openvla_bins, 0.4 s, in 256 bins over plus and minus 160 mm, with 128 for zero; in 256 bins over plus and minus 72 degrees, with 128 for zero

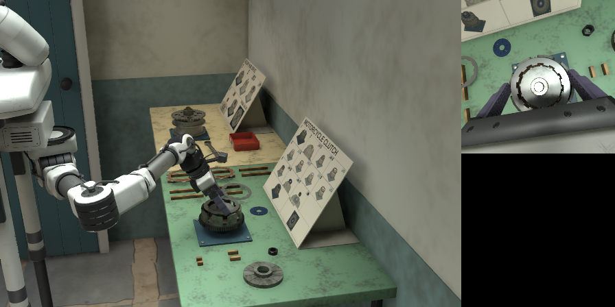R -24 146 1623, 52 74 41, 18 38 -91, 106. Base. Camera 848, -1 -93 -38

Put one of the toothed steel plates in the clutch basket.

128 132 130 128 128 128 208 128 128 128
